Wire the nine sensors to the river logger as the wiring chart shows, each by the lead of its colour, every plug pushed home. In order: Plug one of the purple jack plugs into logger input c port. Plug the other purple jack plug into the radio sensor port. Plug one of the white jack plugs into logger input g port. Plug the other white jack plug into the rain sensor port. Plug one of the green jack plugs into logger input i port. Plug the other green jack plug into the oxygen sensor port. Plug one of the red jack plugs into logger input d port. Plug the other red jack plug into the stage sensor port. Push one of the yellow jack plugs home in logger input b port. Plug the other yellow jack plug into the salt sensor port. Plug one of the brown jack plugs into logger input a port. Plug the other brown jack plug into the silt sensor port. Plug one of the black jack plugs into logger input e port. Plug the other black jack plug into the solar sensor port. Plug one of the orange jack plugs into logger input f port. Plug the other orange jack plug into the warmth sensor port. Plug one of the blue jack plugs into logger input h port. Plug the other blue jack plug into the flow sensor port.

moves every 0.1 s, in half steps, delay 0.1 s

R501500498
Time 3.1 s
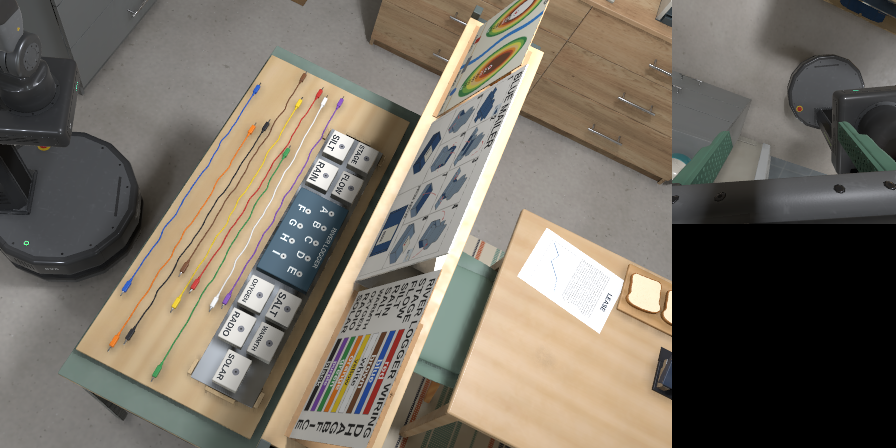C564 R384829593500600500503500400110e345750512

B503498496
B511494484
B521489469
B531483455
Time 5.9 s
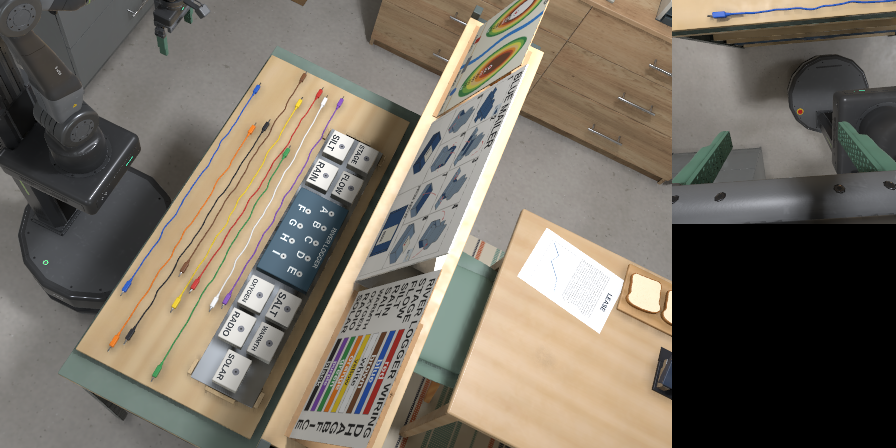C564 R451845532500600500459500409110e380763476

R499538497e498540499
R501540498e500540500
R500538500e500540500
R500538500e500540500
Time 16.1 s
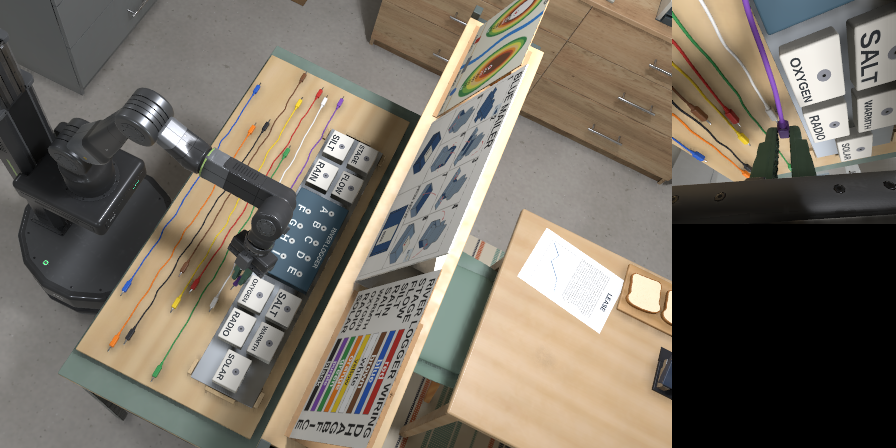C564 R500884384473592471574500433011e442820455

R523462524526532472500
R526464526525532471500
R530468527522532468500
R534470529520532467500
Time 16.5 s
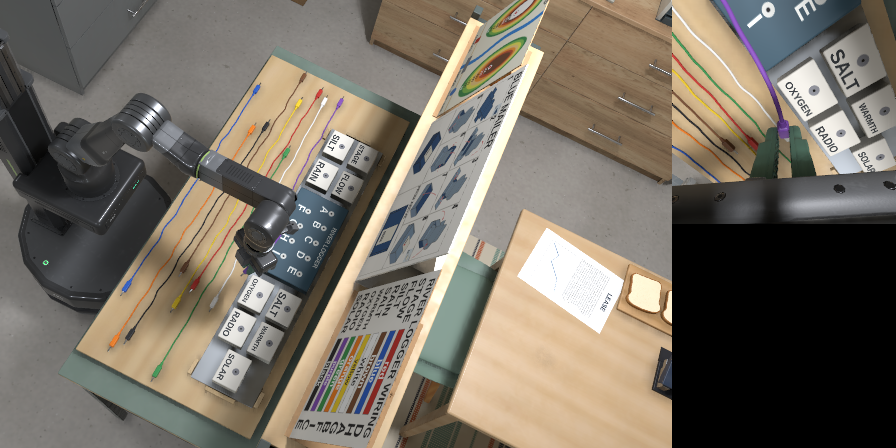C564 R506876389491599494556500417011e441820451

R535470531517534468500
R538474535515534467500
R540480535512534466500
R541484536509536467500
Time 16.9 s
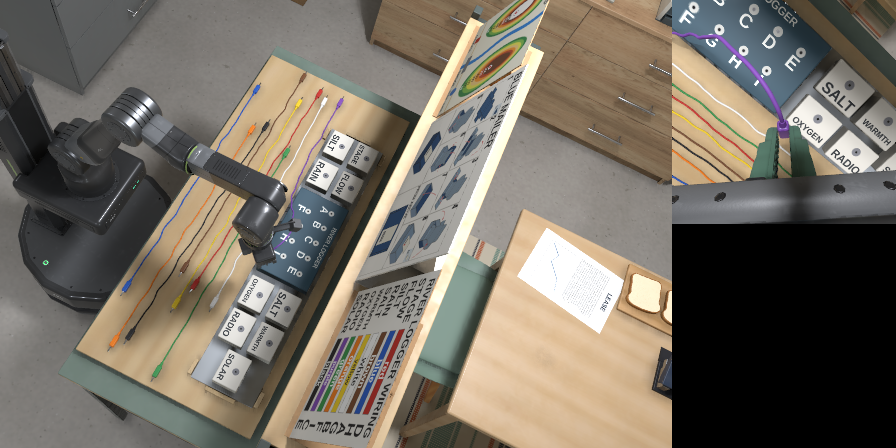C564 R515871396516599505532500405011e436817453

R543486539507536466500
R546490540505536467500
R547494538503536467500
R549498539500538468500
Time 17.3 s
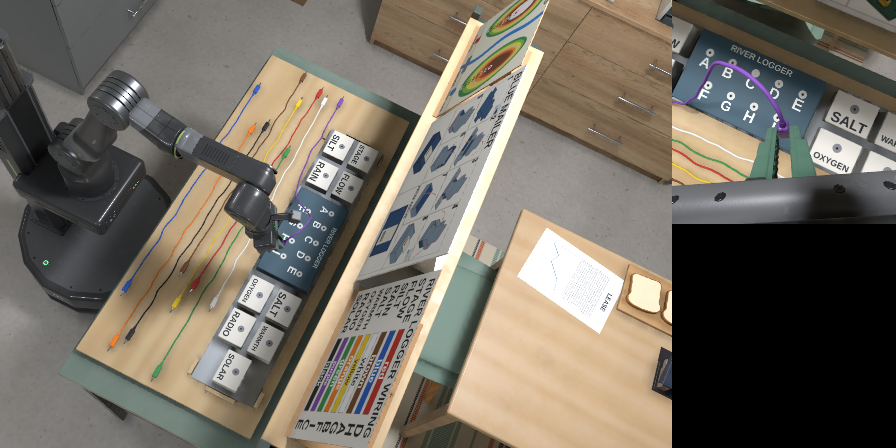C564 R525869404541591502504500400011e428811459

R549502539498540469500
R550512537494540472500
R550524535492538473500
R556548538491536475500
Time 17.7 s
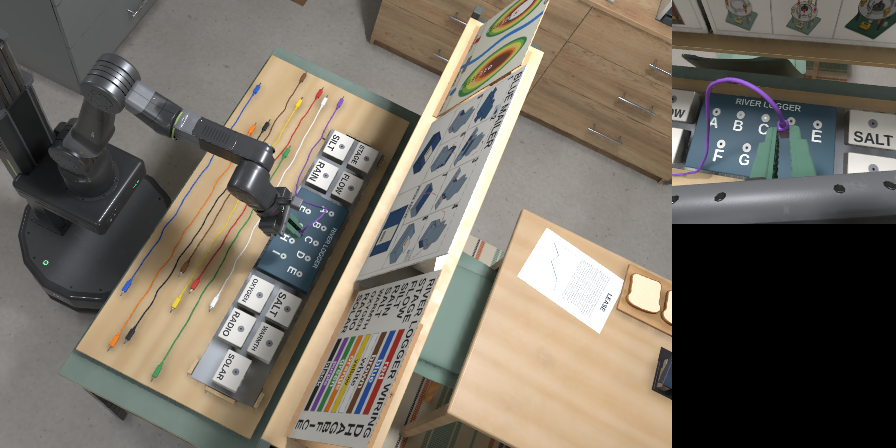C564 R537871412558580485474500403011e424808467

R557568536491530479500
R545576527494516487500
R527572513
R512554503
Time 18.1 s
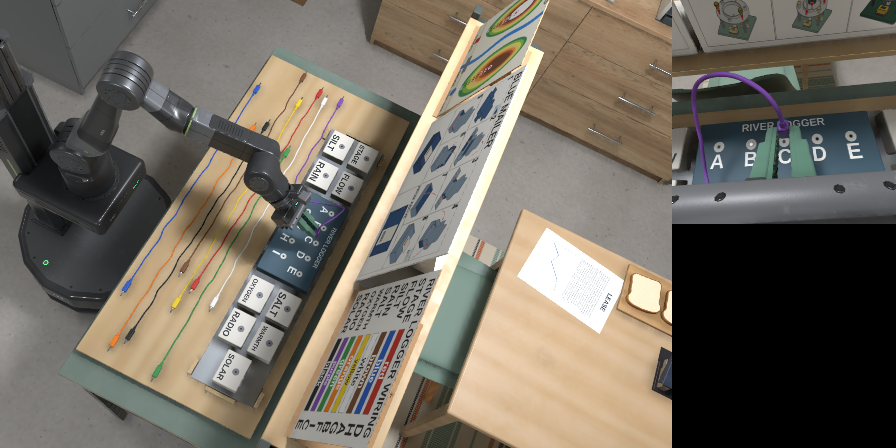C564 R548885419564571470457501410011e430810471

R504532500
R500514500
R497504501
hold
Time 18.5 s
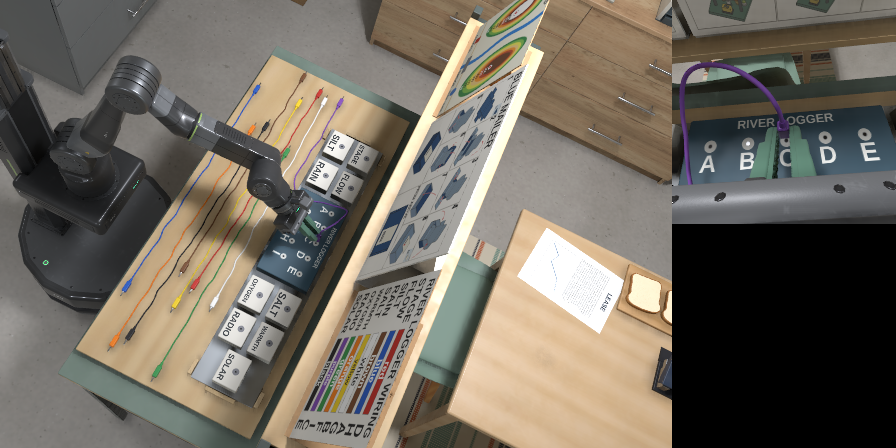C564 R549892419564571470458500409011e435812470

hold
R498498499
hold
hold
R496496499
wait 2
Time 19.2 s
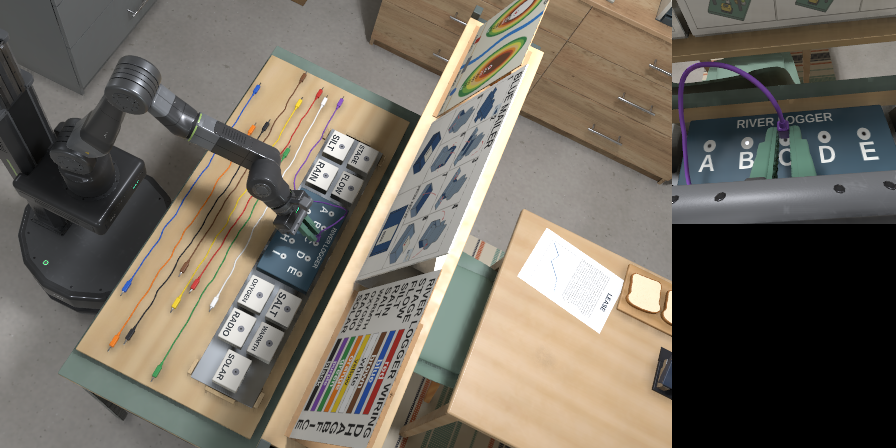C564 R549892418564571470458500409011e434812470

hold
R499504502
R499508502
R497514501
R497520501
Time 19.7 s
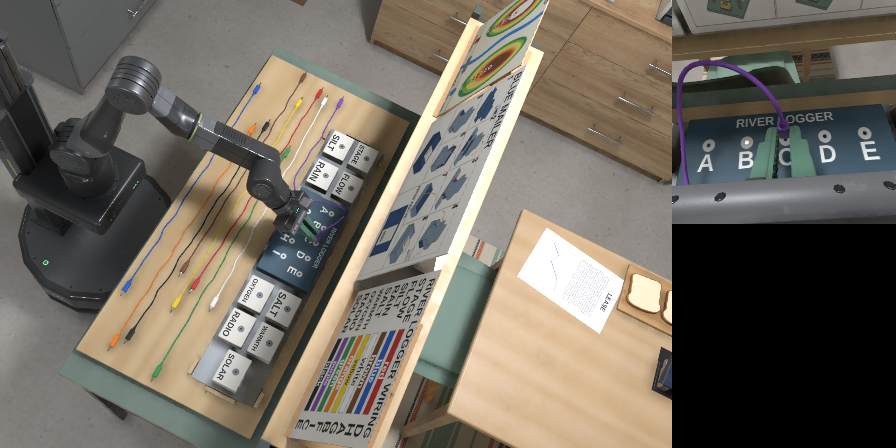C564 R549893418564571470458500409011e435813470

R497524501
R497526501
R498530499
R498532499
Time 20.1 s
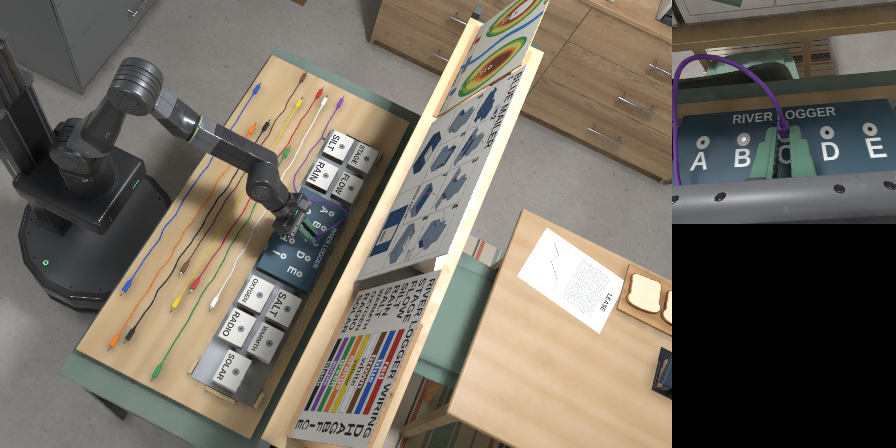C564 R549896419565570470458500409011e436813470

hold
R498518499
R498508499
R498498499
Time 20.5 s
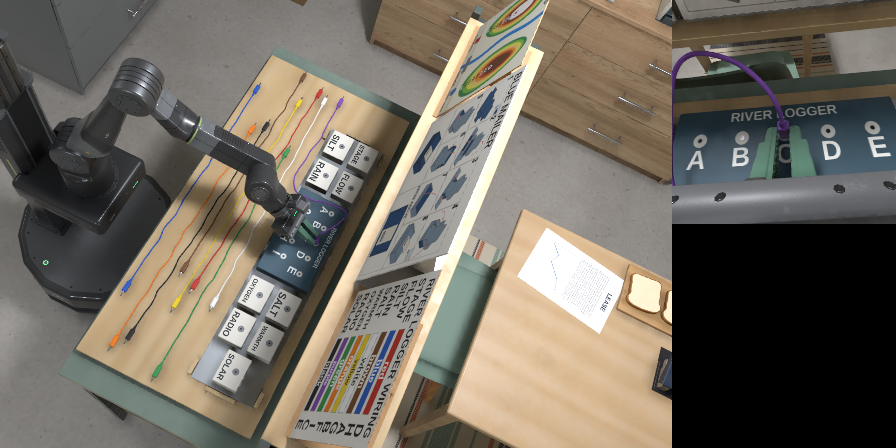C564 R549898419566569470458500409011e437814470

R497496501
hold
R497496501
hold
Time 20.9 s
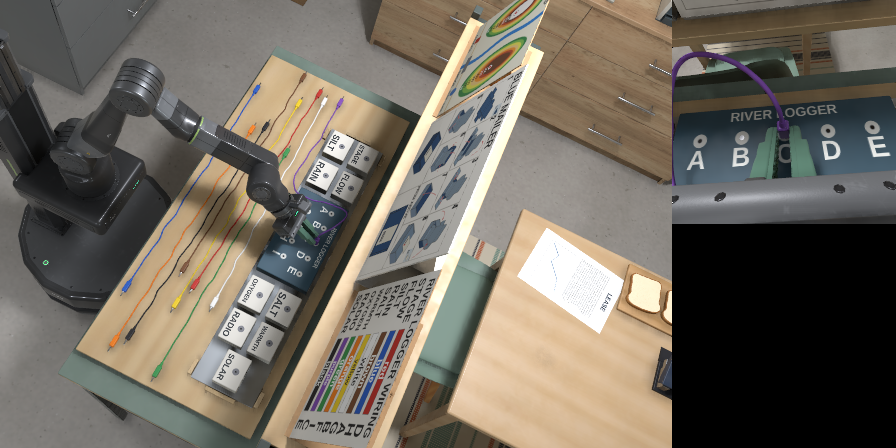C564 R549897419564571470458500409011e437814470

R497496501500500500519
hold
hold
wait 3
R496496500
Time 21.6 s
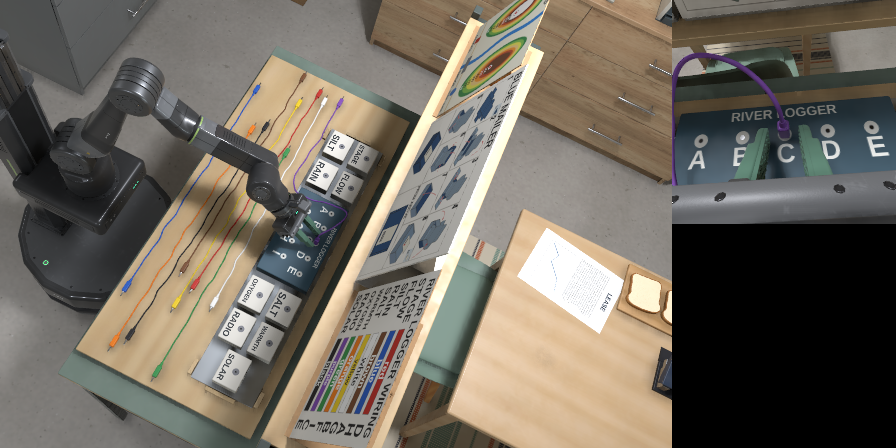C564 R549897419564571470458500409030e436813470

R480480507
R462458519
R452434539501504503500
R453420557502510505500
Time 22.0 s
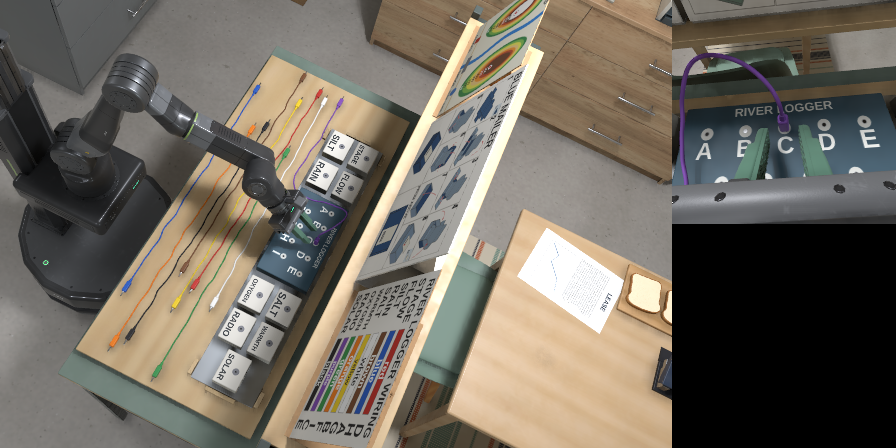C564 R545893421564571470458500409030e431811471

R476424576507522514500
R503436588513534520500
R520456590516540524500
R521474588518540525500
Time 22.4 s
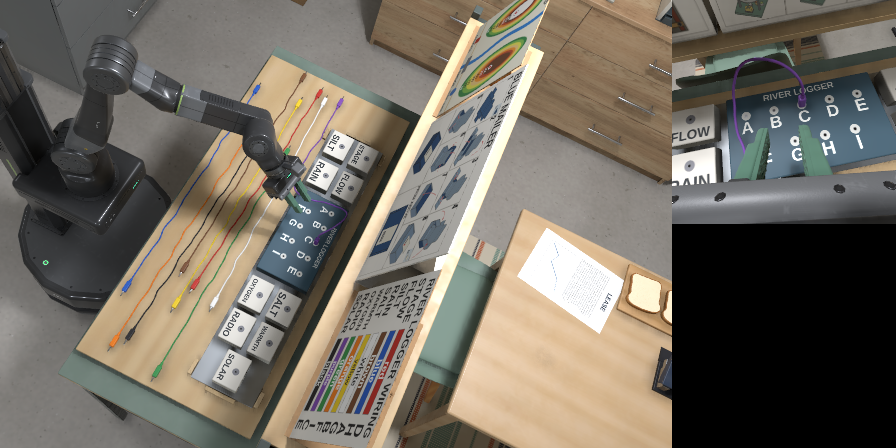C564 R540877436552578465444501417030e423807479

R519486585523542524500
R518490585525542523500
R516496584528540522500
R514498583531540519500
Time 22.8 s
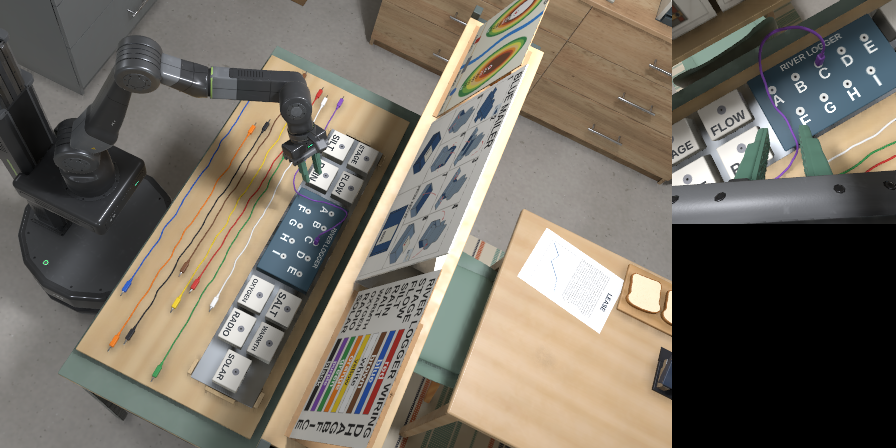C564 R544872455526591467421500439030e438813485

R506500580532538517500
R498502579534538516500
R495504576536538512500
R496506574537536511500
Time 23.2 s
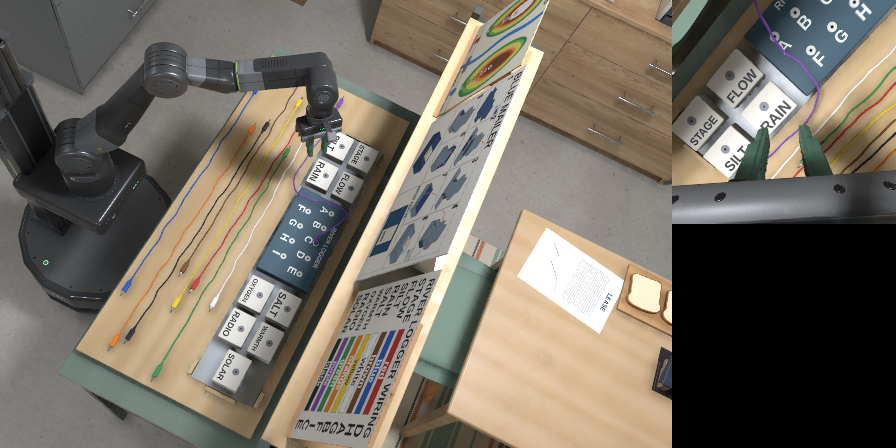C564 R546872473506599485406500465030e451822489

R501508574539534509500
R509512573541534506500
R517514570542536502500
R524516568543536500500
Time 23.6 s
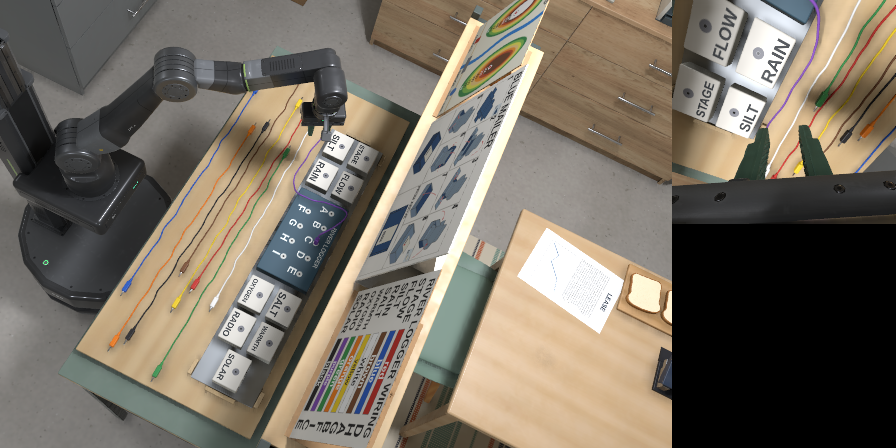C564 R547874490499599513400500492030e455826489

R532520565544534498500
R538524561543532496500
R538528561542532491500
R537534564541534489500
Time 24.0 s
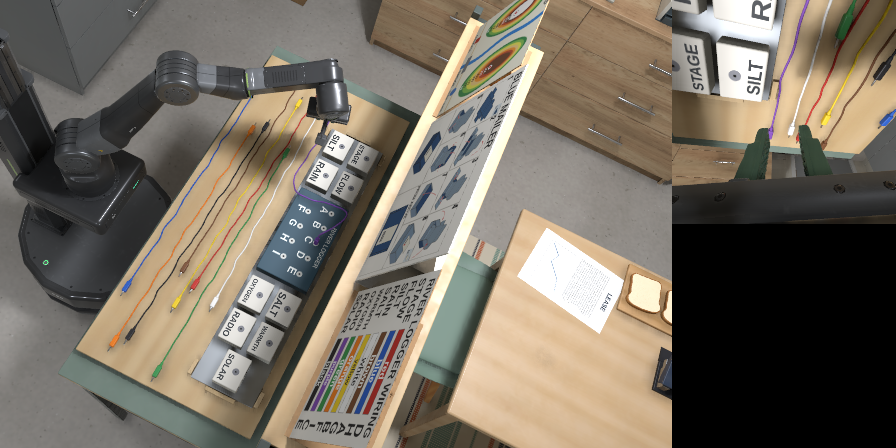C564 R554879504508590542402500518030e456826487

R533548574539532488500
R528560580533526487500
R520558568521518491500
R512546550510508496500
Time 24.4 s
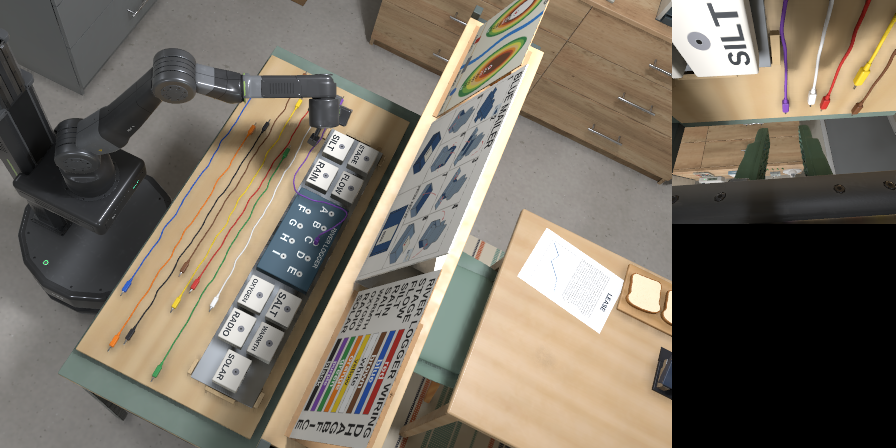C564 R562889520526574562408500539030e454825488

R505526526
hold
R498498499
hold
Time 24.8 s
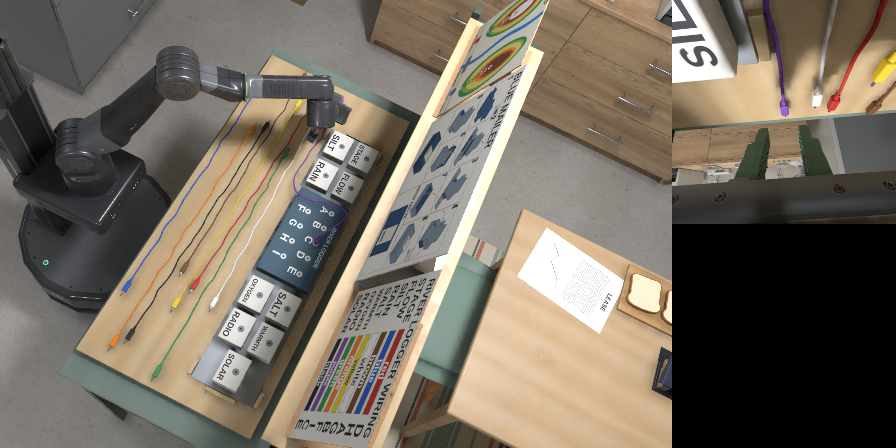C564 R563896527530571564409500542030e456827491

hold
hold
R503508510500500500496
R507520520
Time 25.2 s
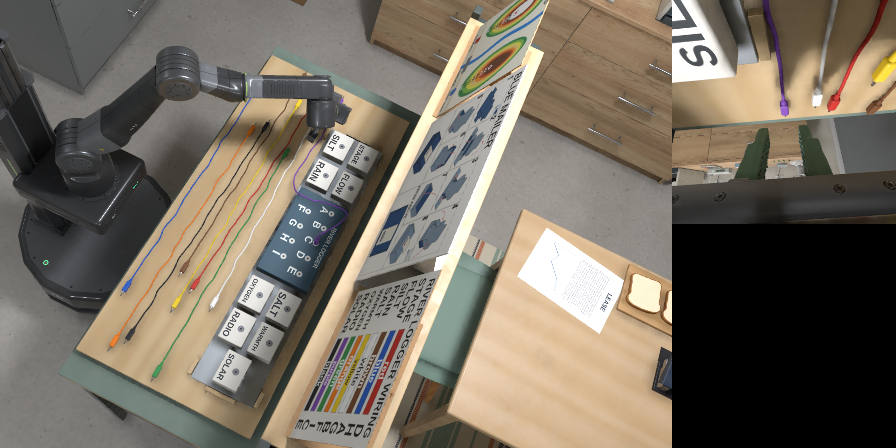C564 R564896528530571564409500542030e456827491

R513534531
R515540538
R511536532
R507524520501500498500
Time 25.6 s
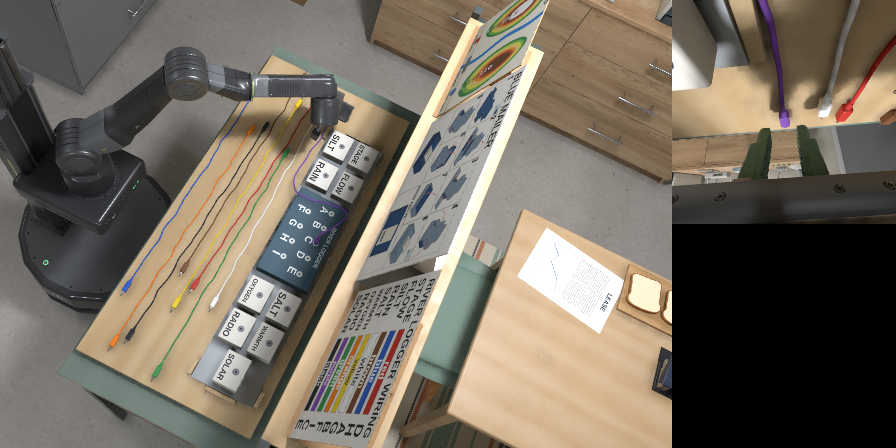C564 R567904535529571564409499542026e460831494

R504514512
R501508507
R499504502
R498500499
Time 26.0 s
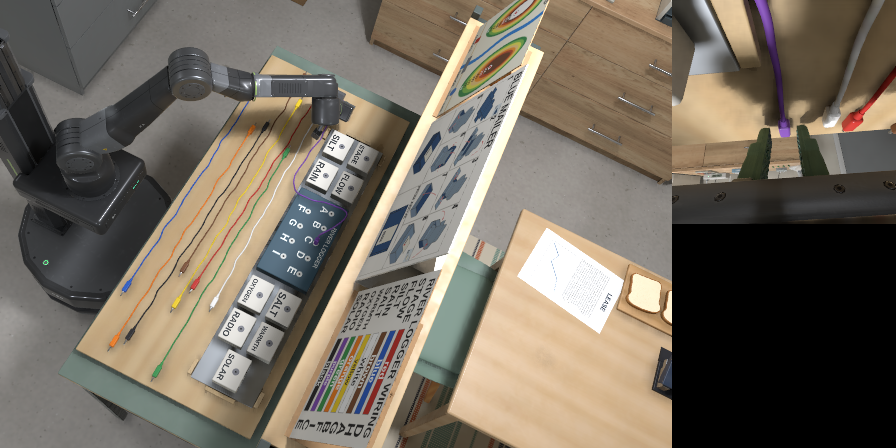C564 R568907538530571564409500542026e462833496

hold
R498498499500500500474
hold
hold
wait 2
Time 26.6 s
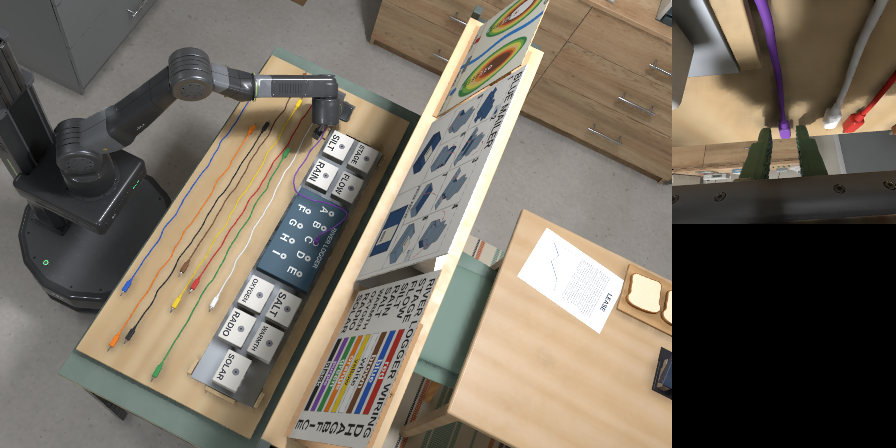C564 R568908538529571564409500542013e462834496

hold
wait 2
R493470484
R485442468498498499500
R477418445493494501500
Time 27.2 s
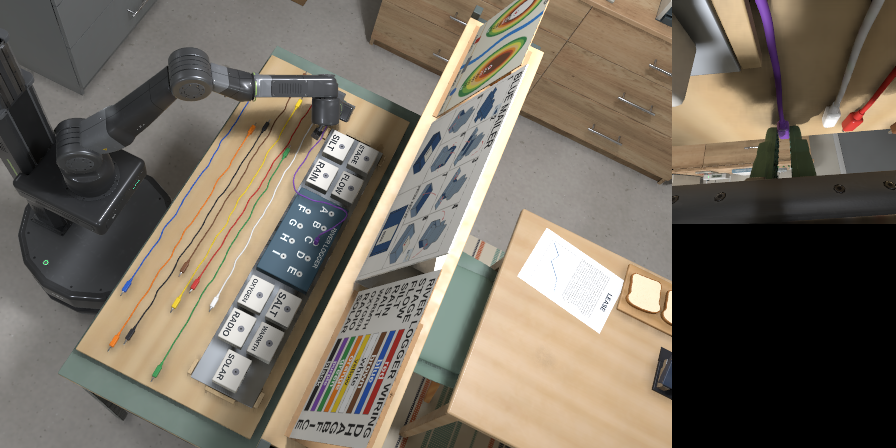C564 R568906536530571564409500542011e462833495

R470410430489490506500
R464412414482484508500
R461422404473478508500
R454434400466474510500
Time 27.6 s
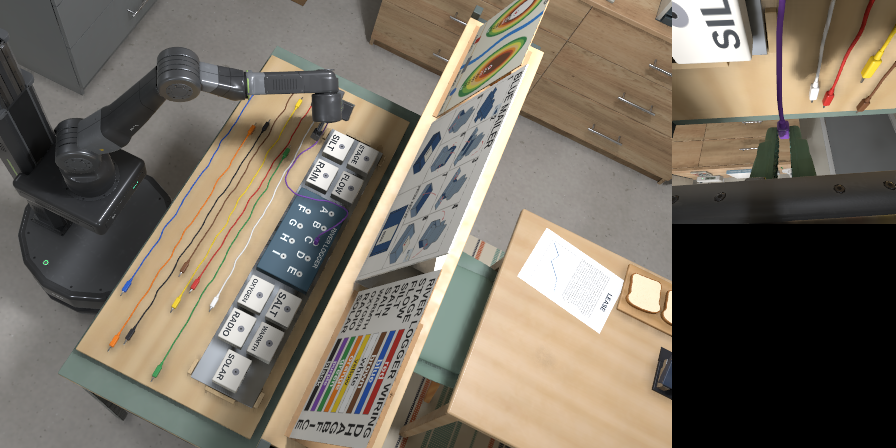C564 R562887522523577560406500535011e456826490

R451446398461470510500
R448452395459468510500
R446460392458466507500
R450466389458466502500
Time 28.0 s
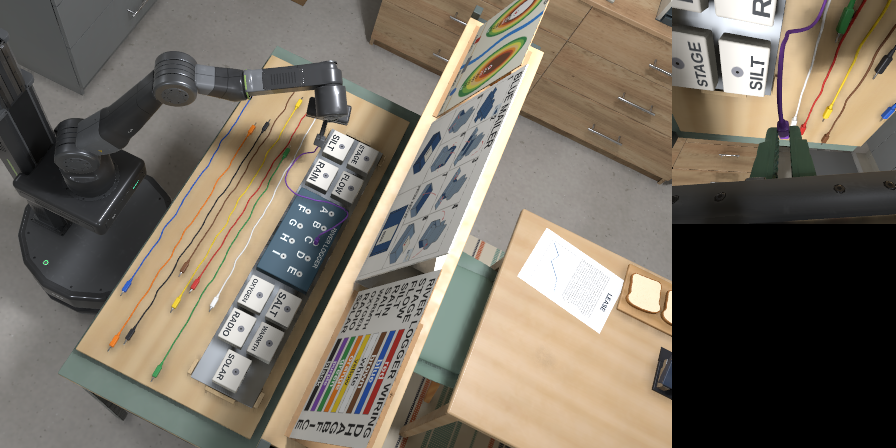C564 R552875499506592539401501514011e455826486

R452470388459466501500
R456474385458466498500
R460480380458464496500
R461482377460464492500
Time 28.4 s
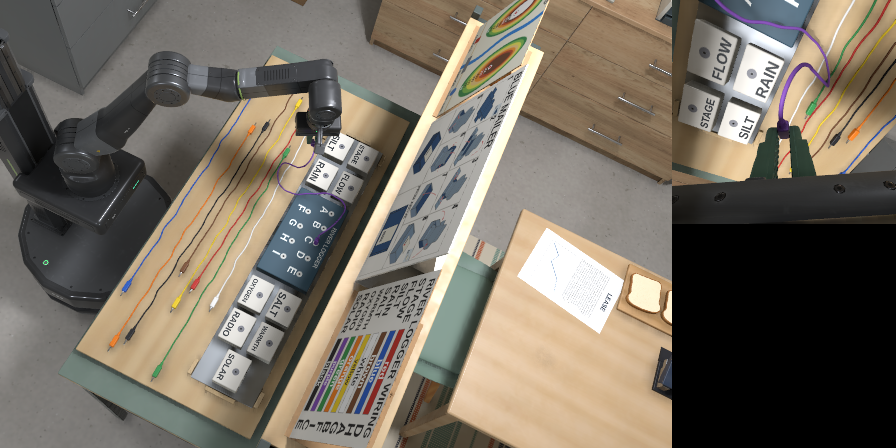C564 R542868475500599510401501488011e451822483

R460486376461464489500
R454488374464462488500
R451490375467462487500
R453494375467464485500
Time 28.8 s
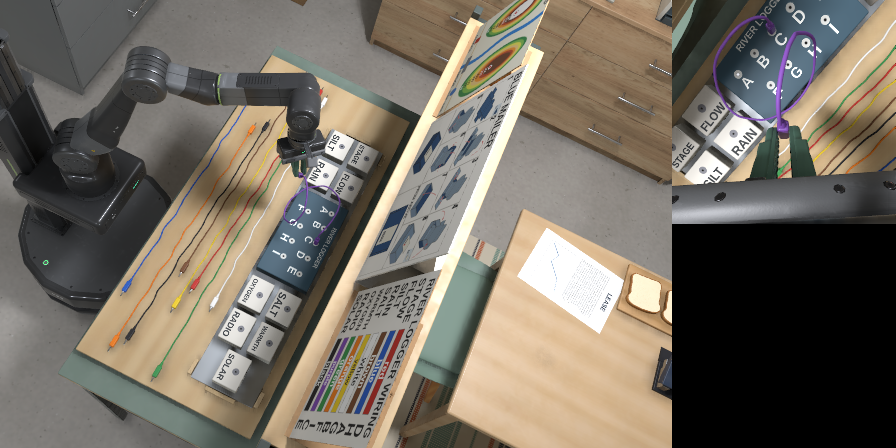C564 R533865447508598483408501461011e438814479

R452496377470464484500
R452498377473464481500
R454500378476464479500
R455504381480466481500
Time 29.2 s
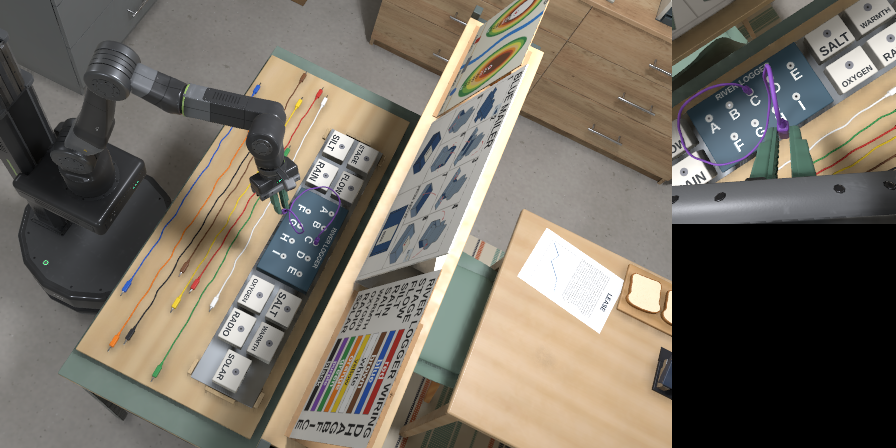C564 R523864420527591467422501437011e422806474

R457510383481466482500
R457514383482466480500
R458516384484470481500
R460524387487474484500
